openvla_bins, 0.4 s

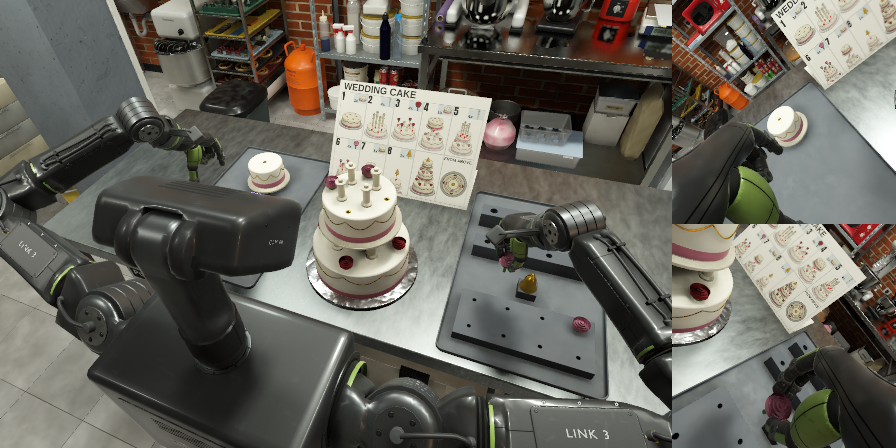R 338 67 822, 8 70 71, -7 -70 71, 24, tips 16 27 124, 24 66 125, 7 65 125, -10 43 56, -22 42 51. L -292 -118 973, 7 71 70, -38 66 -64, 57, tips 15 2 124, 15 -96 126, 6 -44 74, -10 -40 66, -22 -39 59. Base. Camera 826, -7 -71 -70

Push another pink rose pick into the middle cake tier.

67 83 126 131 159 157 23 128 128 128 128 128 128 128 128 128 128 128 128 128 128 128 128 128 128 128 128 128 152 128 128 128 128 128 128 128 128 128 128 128 128 128 128 128 128 128 128
